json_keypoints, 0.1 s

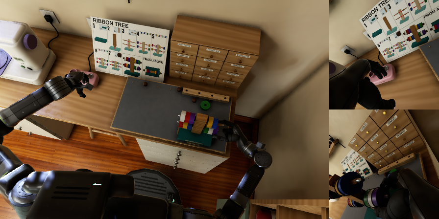R 403 -309 133, 1 98 -20, 99 -4 -14, 44, tips 15 16 125, 24 75 126, 7 75 126, -10 43 56, -22 42 51. L 475 317 187, 0 0 -100, -98 -21 0, 58, tips 15 -10 124, 24 -83 125, 6 -83 126, -10 -40 66, -21 -39 59. Base. Camera 77 -132 1059, 38 7 -92, 18 -98 0
{"right": {"points": [401.5, -426.2, 156.8, 371.6, -307.3, 136.9, 434.7, -310.0, 128.2], "thumb": [14.8, 16.1, 124.6], "index": [23.5, 74.9, 125.7], "middle": [6.6, 75.0, 125.6], "ring": [-9.7, 43.4, 55.6], "little": [-21.6, 41.6, 50.9]}, "left": {"points": [475.0, 317.3, 306.5, 437.1, 309.4, 186.4, 513.3, 325.6, 186.6], "thumb": [15.2, -10.3, 124.3], "index": [23.8, -82.9, 125.4], "middle": [6.3, -83.3, 125.7], "ring": [-9.6, -39.8, 66.1], "little": [-21.0, -39.3, 59.2]}, "base": [0.0, 0.0, 0.000]}

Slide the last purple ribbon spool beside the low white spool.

{"right": {"points": [401.5, -426.3, 156.9, 370.6, -307.3, 137.1, 435.7, -310.2, 128.1], "thumb": [14.8, 15.7, 124.4], "index": [23.5, 76.9, 125.7], "middle": [6.6, 77.0, 125.6], "ring": [-9.9, 43.7, 55.4], "little": [-20.9, 41.5, 51.2]}, "left": {"points": [475.1, 317.4, 306.5, 437.1, 309.4, 186.5, 513.4, 325.6, 186.6], "thumb": [15.2, -10.6, 124.3], "middle": [6.3, -83.5, 125.7], "ring": [-9.7, -39.7, 66.1], "little": [-21.5, -39.3, 58.4]}}
